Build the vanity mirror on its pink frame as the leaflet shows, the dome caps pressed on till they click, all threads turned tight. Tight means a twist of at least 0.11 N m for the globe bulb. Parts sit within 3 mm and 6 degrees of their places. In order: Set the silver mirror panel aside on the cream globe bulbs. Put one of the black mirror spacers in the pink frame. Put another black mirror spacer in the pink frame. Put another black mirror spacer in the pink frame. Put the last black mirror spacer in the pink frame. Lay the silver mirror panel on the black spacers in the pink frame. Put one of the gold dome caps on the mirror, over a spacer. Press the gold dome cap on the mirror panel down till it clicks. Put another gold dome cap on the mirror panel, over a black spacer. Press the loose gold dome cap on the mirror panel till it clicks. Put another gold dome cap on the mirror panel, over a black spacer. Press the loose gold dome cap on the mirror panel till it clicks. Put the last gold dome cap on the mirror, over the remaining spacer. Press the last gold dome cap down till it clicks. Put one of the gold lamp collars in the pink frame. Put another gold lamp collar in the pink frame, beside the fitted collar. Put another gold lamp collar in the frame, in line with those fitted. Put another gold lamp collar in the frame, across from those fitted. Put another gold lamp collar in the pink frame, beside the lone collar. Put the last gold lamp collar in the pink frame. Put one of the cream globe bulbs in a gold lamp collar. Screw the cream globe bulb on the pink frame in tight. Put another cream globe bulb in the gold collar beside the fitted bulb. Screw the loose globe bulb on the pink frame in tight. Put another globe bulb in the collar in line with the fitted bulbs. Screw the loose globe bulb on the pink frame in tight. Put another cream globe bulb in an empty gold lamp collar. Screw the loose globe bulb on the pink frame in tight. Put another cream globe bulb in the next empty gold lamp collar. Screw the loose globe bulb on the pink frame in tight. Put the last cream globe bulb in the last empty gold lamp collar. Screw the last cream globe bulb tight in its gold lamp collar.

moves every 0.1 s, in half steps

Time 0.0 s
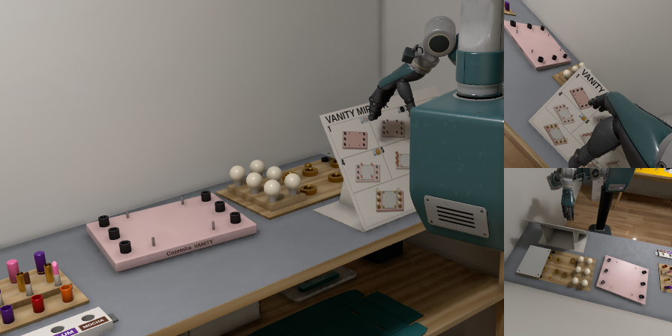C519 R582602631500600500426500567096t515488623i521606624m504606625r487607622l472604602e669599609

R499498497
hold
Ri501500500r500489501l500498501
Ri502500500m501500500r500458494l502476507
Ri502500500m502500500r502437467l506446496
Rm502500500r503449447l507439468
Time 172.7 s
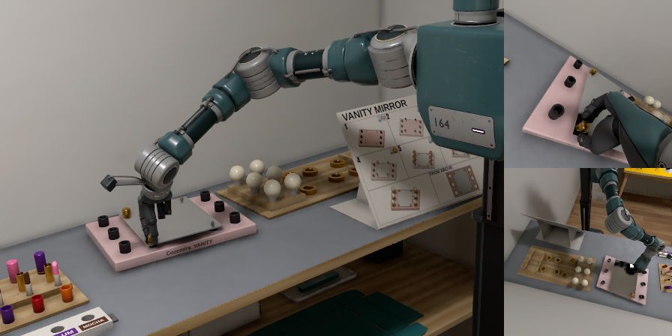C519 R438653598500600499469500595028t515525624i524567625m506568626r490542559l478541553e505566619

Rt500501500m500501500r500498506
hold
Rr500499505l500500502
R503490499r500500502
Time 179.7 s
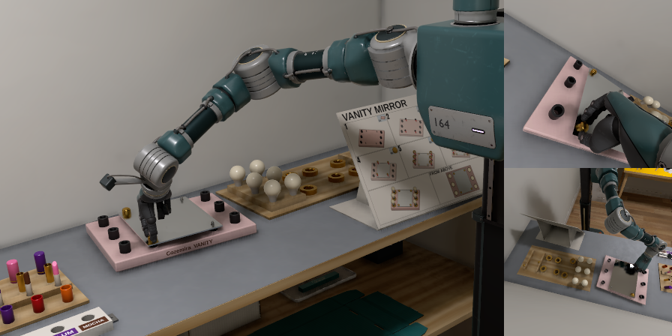C519 R438652598500600500469501595019t515528624i523562626m507562626r491541563l478540557e505566619

Rt500497500i500503500m500503500
Rt500494500i500508500m500508500r500500501l500500501
Rt500497500r500500502l500500502
Rt500498500
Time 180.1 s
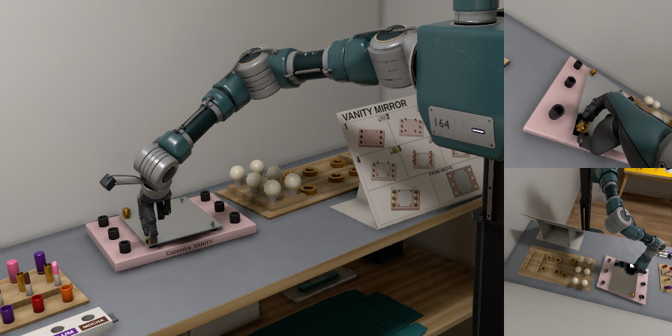C519 R438652598500600500468501595031t515523624i524569626m507570626r491540564l478539558e505566619

Rm500501500r500500502
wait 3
Rl501500501
R502490501
R502478501
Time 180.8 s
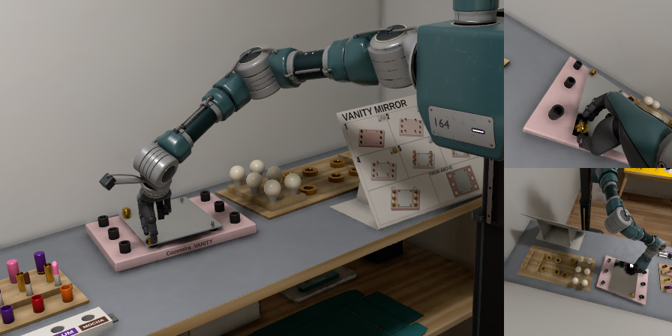C519 R438651598500600500469500595032t515523624i524570626m507570626r491540566l479539560e505566619

R503462499
R503448499
R504440500e508480514
R504440501e505480510
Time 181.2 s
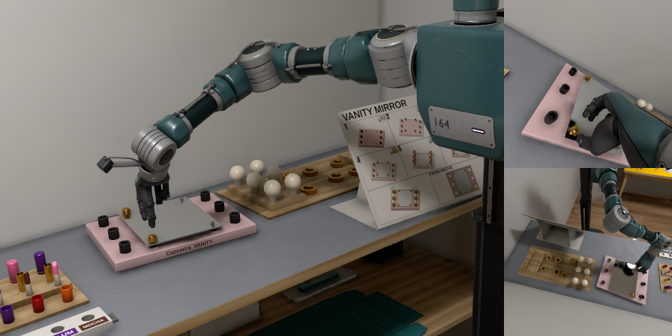C519 R438641598500600500468500595032t515523624i524570626m507570626r491540566l479540560e507563622

R503454499e505484508
R503476499
hold
hold
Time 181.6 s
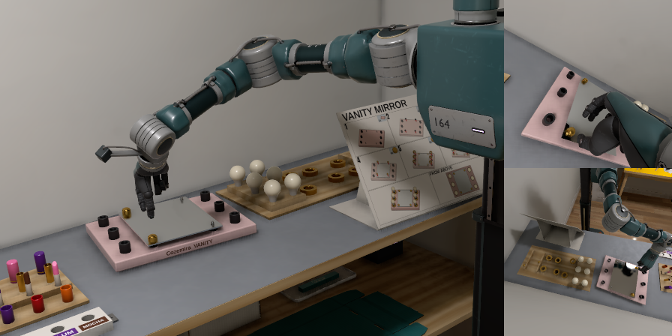C519 R438637598500600500468500595032t515523624i524570626m507570626r491540566l479540560e508561623

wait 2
Rt500496501i500505501m499496497
Rt500486502i498517502m498483486
Rt500474500i496528500m499476470
Rt500470498i495527498m501479457
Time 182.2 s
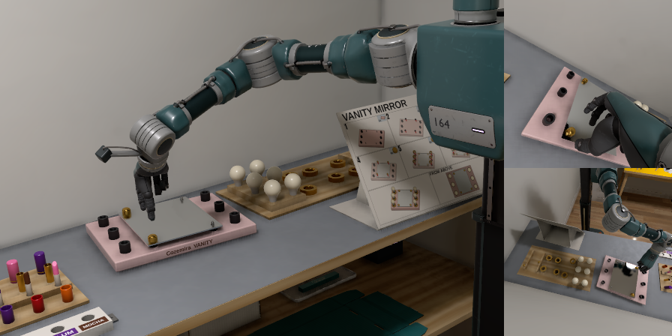C519 R438637598500600500468500595045t515510626i522587628m505553610r491540566l479540560e508561623

Rt501478497i494519496
Ri495509497m501497483
Rt500496499m500499494
Rm500501496
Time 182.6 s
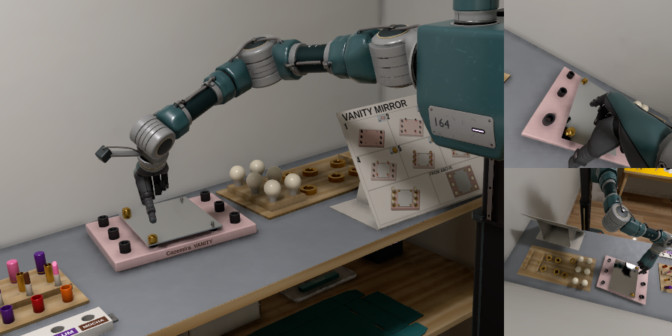C519 R438637598500600500468500595071t515488623i516606624m506543578r491540566l479540560e508561623

hold
Rm500501498 B494500496
B483500489
B468501481
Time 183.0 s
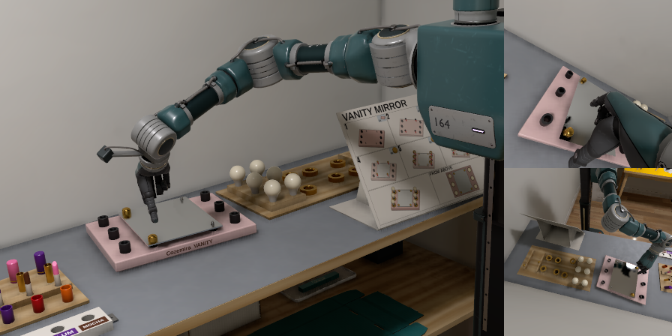C519 R439637600501600500469500595072t515488623i515606624m506544574r491540566l479540560e510561626

B456501474
B446501468
B439502464
B435502461
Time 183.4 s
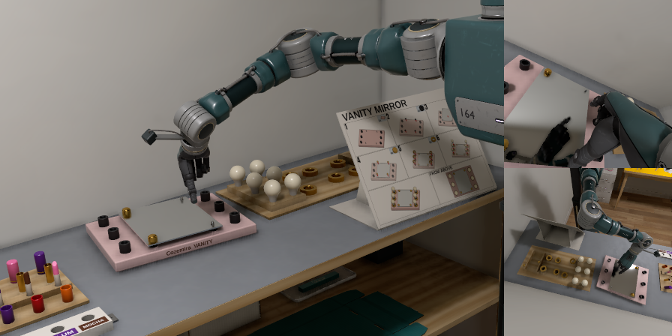C519 R463637627500600500478500597072t515488623i515606624m506544574r491540566l479540560e535560645

B434503461
B436502461
B441502464
B448502468
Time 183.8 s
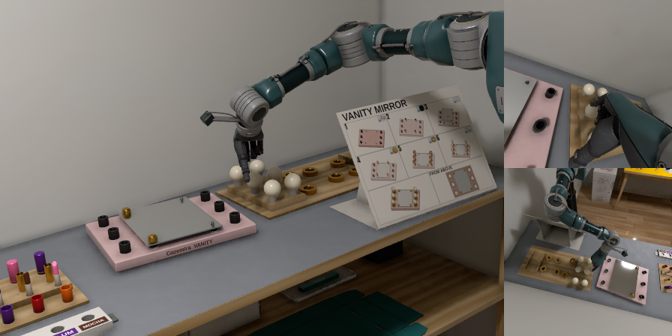C519 R491636653500600500487500599072t515488623i515606624m506544574r491540566l479540560e568561666

B457502474
B467501480
B480500488
hold
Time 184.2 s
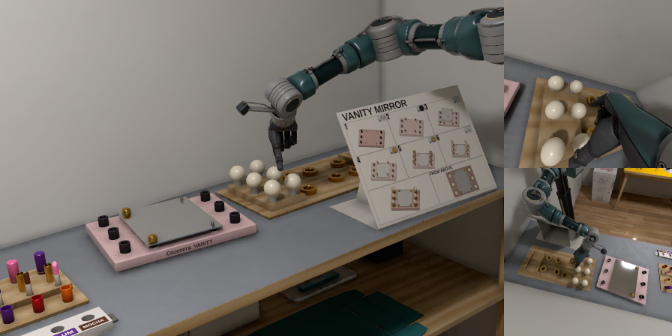C519 R514636670500600500494500600072t515488623i515606624m506544574r491540566l479540560e588561676

hold
hold
hold
hold
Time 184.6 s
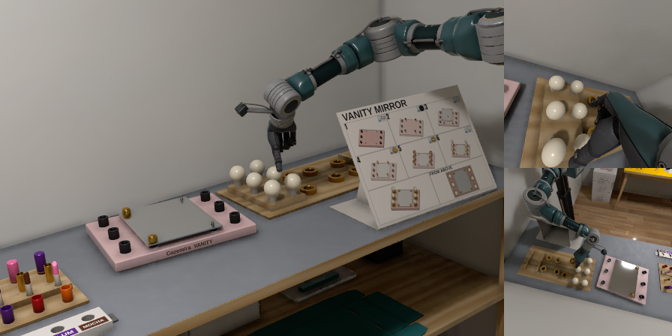C519 R513637670500600500494500600072t515488623i515606624m506544574r491540566l479540560e587561676

hold
hold
hold
hold
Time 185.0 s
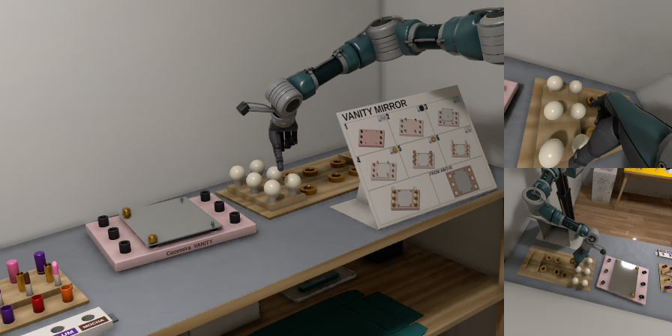C519 R514637671500600500495500600072t515488623i515606624m506544574r491540566l479540560e588561676

R513498509500498500500t500503501i500496501
R526498520500496500500t500509502i500491502
R541498536500492500500t500511501i500489501
R550498545500486500500t500511500i500487500
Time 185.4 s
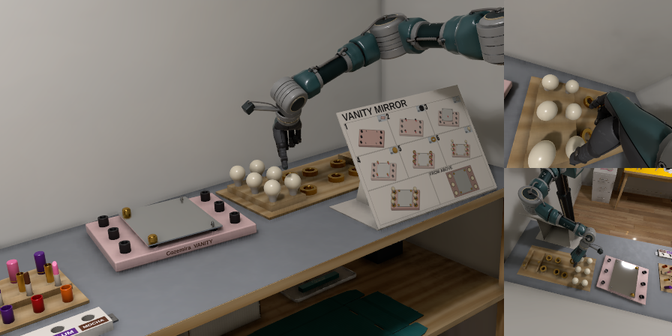C519 R518637674500600500492500600060t515496625i515597625m506544574r491540566l479540560e593559680

R563498558500482500500t500510500i500488500
R576498567500480500500t500511500i500487500
R585498578500476500500t500513500i500487500
R593498585500474500500t500511500i500488500
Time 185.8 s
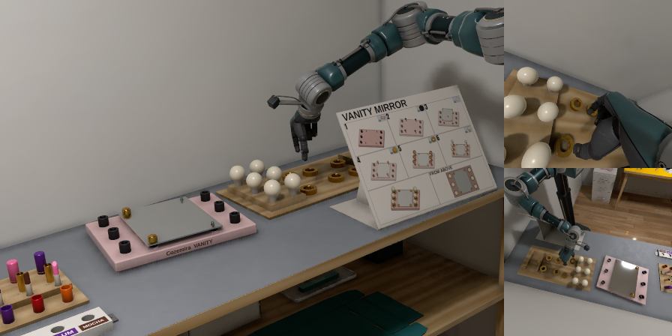C519 R530637686500600500480501598041t515507625i515583625m506544574r491540566l479540560e610553688

R594498589500474500500t500510500i500490500e608460526
R594498587500474498500t500509500i500495500e609464518
R592500587500474498500t500498500i500499500e602466509
R594504587500474500500t500500499i500496500m500500499r499500499l500500499e592458500
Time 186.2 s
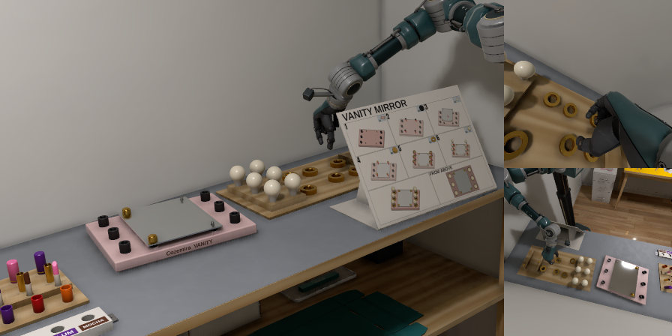C519 R550637706501600500460501592024t515519625i515572625m506544574r491540566l479540560e632546692

R594510587502474500500t500501500i500498500m500500501r499500500l500499500e577462495
R591514585502476500500t500505500m500500501e561470494
R583524578500478500500t500505500m500500501e543480494
R574534569500480500500t500503500i500497500m500500499e524492496
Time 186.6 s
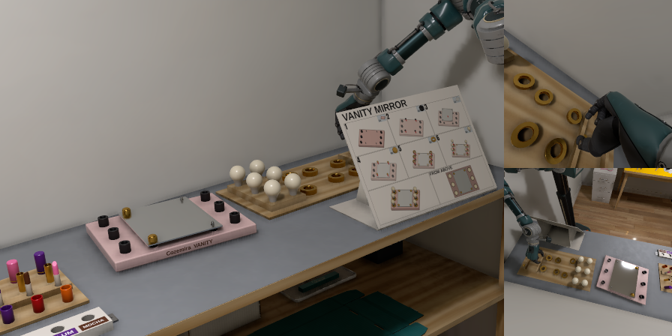C519 R569640723502600500445501583021t515521624i515570625m506544575r490540566l479539560e646539691

R554546549500484500500m500500498r500500498l500501498
R535550531500490500500t500501500i500499500m500500499r501500500l500501500
R515548513i500502500m500500501r500500501
R504536502r500500501l500500501
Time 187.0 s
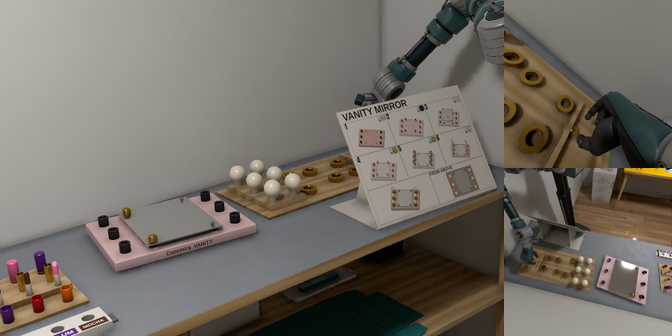C519 R577650731502600500438501579018t515523624i515569625m506543573r490540566l479540559e647542691

R498520496
R498506496502500500500
hold
hold
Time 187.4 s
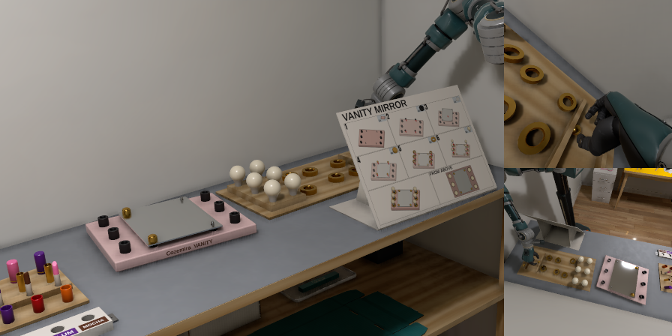C519 R577652731501600500438501579019t515523624i516570625m506544574r490540566l478539560e646544691

R500498498
hold
hold
R498500496
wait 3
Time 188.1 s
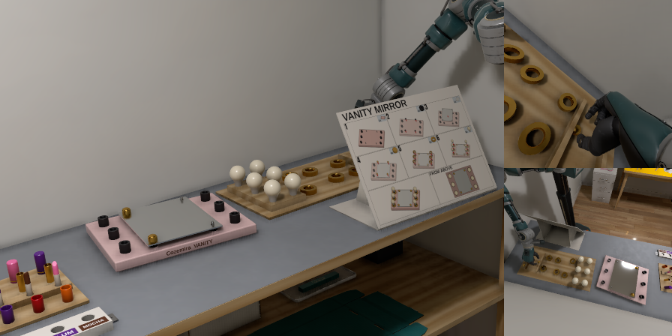C519 R577652731501600500438501579019t515523624i516570625m506544574r490540566l478539560e646544691

R500512498
R500526498
R500536496
R498534496
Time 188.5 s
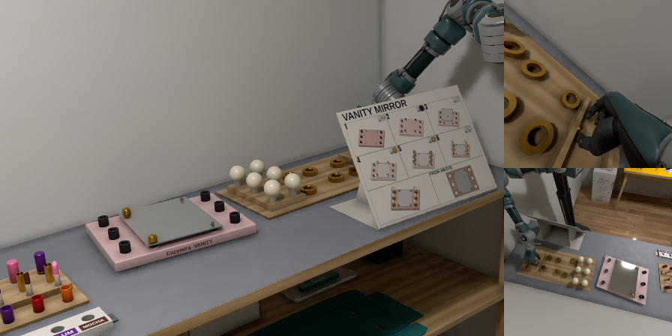C519 R577657731501600500438501579019t515523624i516570625m506544574r490540566l478539560e645548692

R500526496
R500516498
hold
R500502498
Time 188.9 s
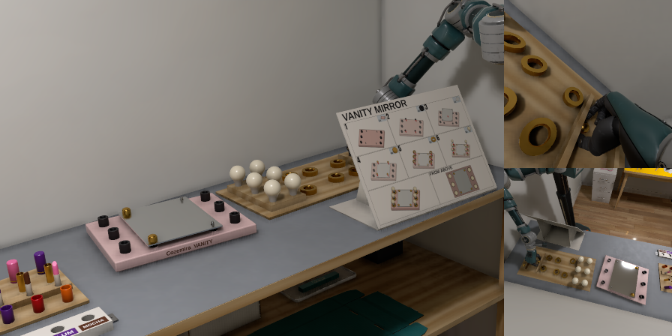C519 R577661731501600500438501579019t515523624i516570625m506544574r490540566l478539560e644551692

hold
Ri499500500
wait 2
R504500498t500501500
hold
R504500500
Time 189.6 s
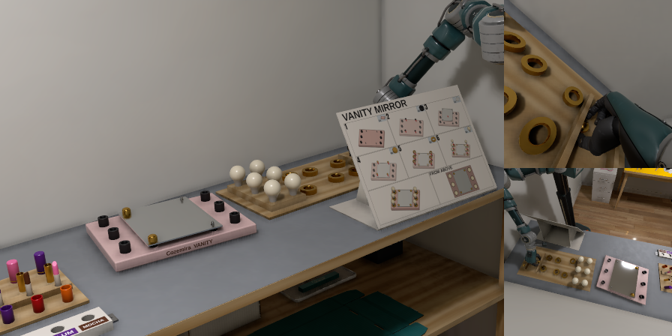C519 R577661731501600500438501579018t515523624i515570625m506544574r490540566l478539560e644551692

hold
R502500498t499500500
Ri500501500
Rt499503500i500497500
Rt500505500i500495500
hold
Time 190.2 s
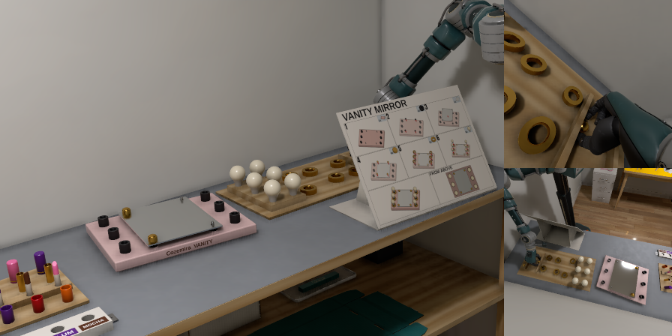C519 R577661731501600500438501579015t515526624i515569626m506544574r490540566l478539560e645551692

Rt500505500i500494500
Rt500504500i500494500
Rt500504500i501493500
Rt500504500i501493500
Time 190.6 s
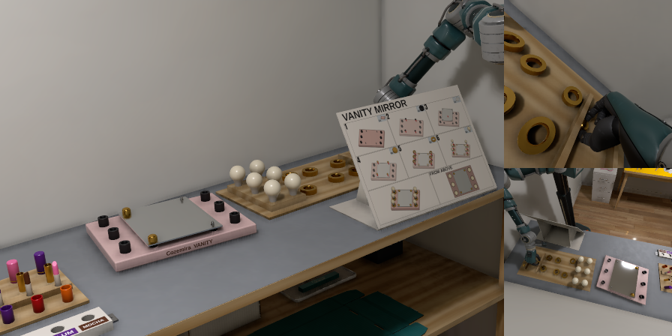C519 R577661731501600500438500579009t515531624i515565626m506544574r490540566l478539560e645551692

Rt500501500i501495499
Rt500505498i501491497m500500499r500500499l501500499
Rt501509497i502489496m500500497r500500497l501500497
R500500496
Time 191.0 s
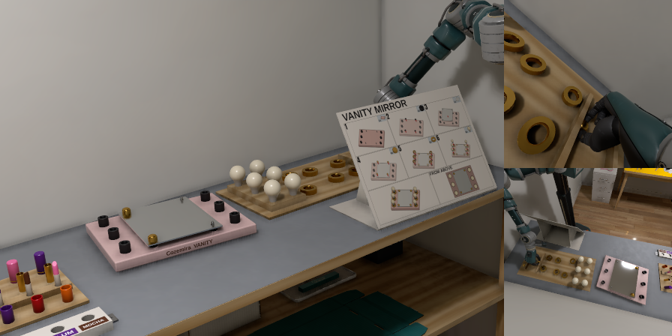C519 R578661731501600500438501579007t515531624i515562626m506544573r490540565l479539559e645551692

R500486496t501510498m500500497r500500497
R500470496i501491498m500500497r500500497l501500498
R498450498t501507499i501494499m500500497l501500498
R500436498t501505498i500496499m500500497r500500497l500500498
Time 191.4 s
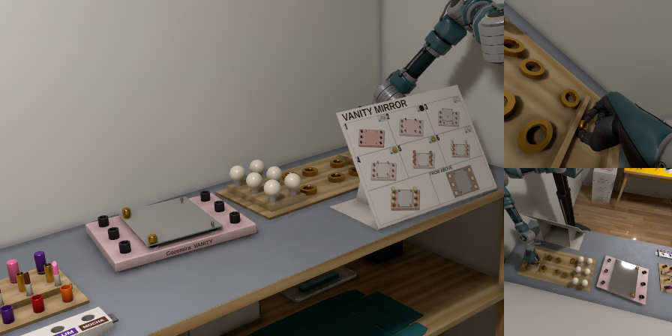C519 R578656731501600500438501579007t515531625i515562626m507544570r490540561l479540556e646547692

R500424498m500500497r500501498l500501498
R500420496l500501499
R498426496m500500499r500501500
R498440498
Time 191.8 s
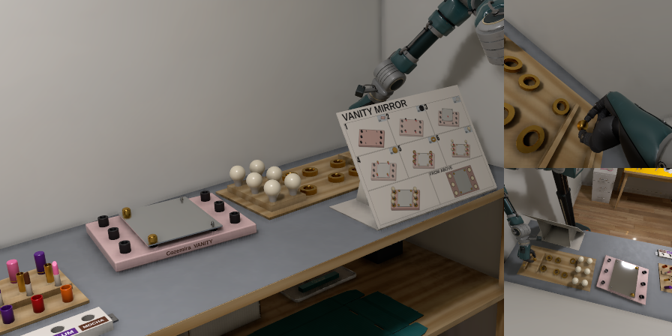C519 R578640731501600500438501579007t515531624i515563626m507544567r490541560l479541554e648534689

R500466498
R500488496
R500498498
hold
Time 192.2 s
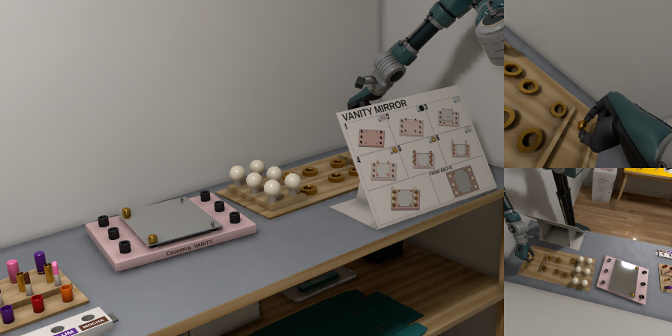C519 R578636731502600500438501579007t515531624i515563626m507544567r490541560l479541554e649531689

Rt500505499i501495499m500500501l500500501
B504501503
B513502513
B528505527
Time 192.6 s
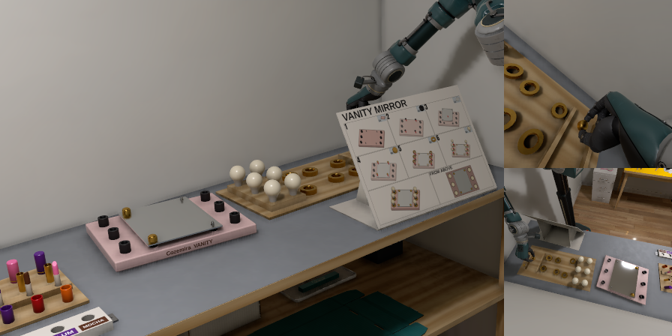C519 R575636730501600500437501578007t515531624i515563626m507544568r490541560l478541555e646531687

B541508541
B552511550
B556512554
B555512553
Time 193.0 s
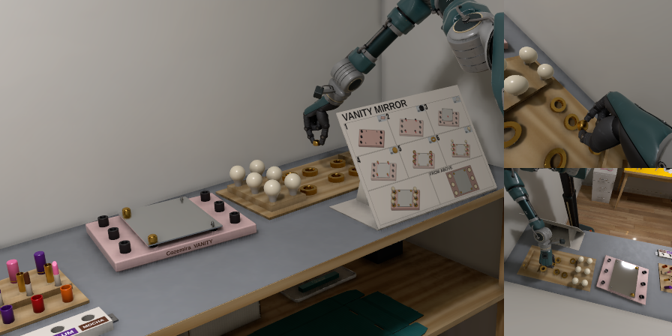C519 R538636706501600500428501569007t515531624i515563626m507544568r490541560l478541555e615531674

B549511548
R508498502500500500500 B540509539
B527506527
B512503513
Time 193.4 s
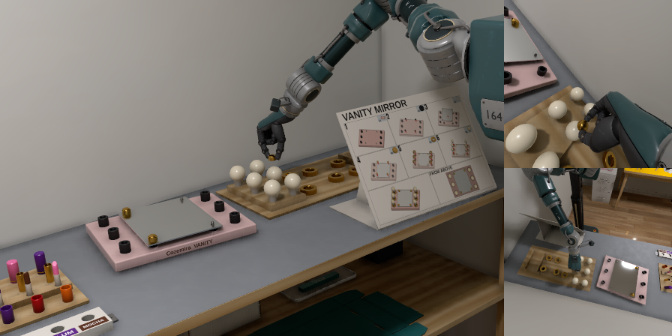C519 R510636682502600501421501561007t515531624i516563626m507544568r490541560l478541555e589531657

R506500502
hold
hold
hold
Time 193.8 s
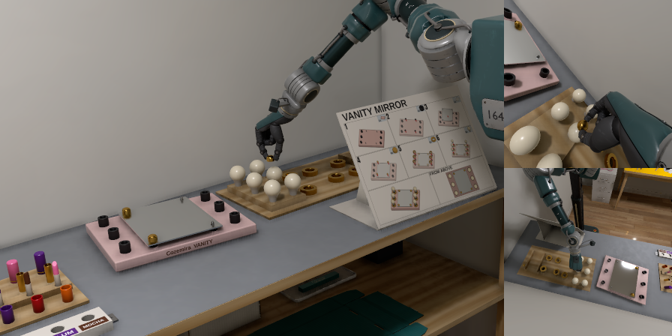C519 R509636680502600501420501560007t515531624i516563626m507544568r490541560l478541555e588531657

hold
hold
hold
hold
